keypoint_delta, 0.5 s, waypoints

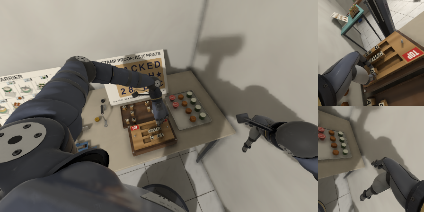R 328 447 209, 0 100 0, 49 0 87, 96, tips 15 -12 123, 21 106 124, 4 106 125, -13 107 122, -28 104 102. L -8 632 375, 1 100 0, -31 0 95, 6, tips 15 -32 124, 16 -62 126, 7 -45 63, -10 -43 56, -22 -42 51. Base. Head 29 52. Camera 708, 0 79 61, 100 0 0

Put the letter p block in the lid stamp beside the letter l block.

R500500500 L500491500498500505501500496t500503500i500497499m500501504r500501502l501502502 B500500500
